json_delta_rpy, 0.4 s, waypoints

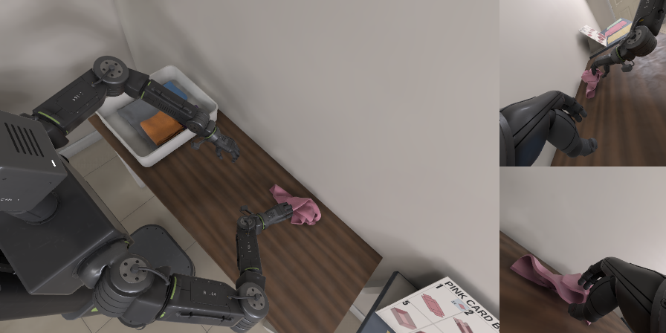R 596 -321 842, 61 -19 -77, 73 -24 64, 33, tips 13 17 104, 17 62 106, 3 62 105, -10 63 102, -23 64 91. L 552 -28 927, -1 -17 -98, -53 84 -14, 37, tips 12 -15 104, 18 -64 105, 4 -64 105, -11 -65 102, -23 -66 92. Base. Camera 188 -357 1828, 40 24 -89, 70 -70 13

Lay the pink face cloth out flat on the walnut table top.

{"right": {"position": {"x": 27.4, "y": -1.3, "z": 0.8}, "thumb": {"thumb_x": 0.0, "thumb_y": 0.6, "thumb_z": 0.0}, "index": {"index_x": 0.0, "index_y": -1.0, "index_z": 0.0}, "ring": {"ring_x": 0.0, "ring_y": -0.1, "ring_z": 0.0}, "little": {"little_x": 0.1, "little_y": 0.7, "little_z": 0.0}}, "left": {"position": {"x": 0.1, "y": 0.1, "z": 0.0}, "grip": 0.45, "thumb": {"thumb_x": 0.2, "thumb_y": -0.6, "thumb_z": 0.0}, "index": {"index_x": 0.0, "index_y": -0.1, "index_z": 0.0}, "ring": {"ring_x": 0.0, "ring_y": 0.5, "ring_z": 0.0}, "little": {"little_x": -0.1, "little_y": 0.7, "little_z": 0.0}}}
